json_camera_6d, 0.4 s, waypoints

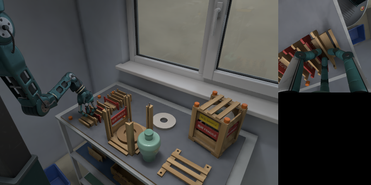R -310 127 1136, 4 85 53, -99 -5 15, 21, tips 0 -19 153, 16 9 153, -16 9 153. Base. Camera 775, -4 -85 -53
{"arm": {"position": [-0.310, 0.127, 1.136], "rotation": [-0.159, 0.527, -0.835, -0.987, -0.053, 0.154], "gripper": 0.021, "thumb": [0.000, -0.019, 0.153], "index": [0.016, 0.009, 0.153], "middle": [-0.016, 0.009, 0.153]}, "base": [0.000, 0.000, 0.000]}

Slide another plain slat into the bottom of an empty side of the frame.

{"arm": {"position": [-0.309, 0.140, 1.144], "rotation": [-0.160, 0.530, -0.833, -0.986, -0.053, 0.156], "gripper": 0.003, "thumb": [0.000, -0.009, 0.151], "index": [0.007, 0.004, 0.151], "middle": [-0.007, 0.004, 0.151]}, "base": [0.001, 0.000, 0.000]}
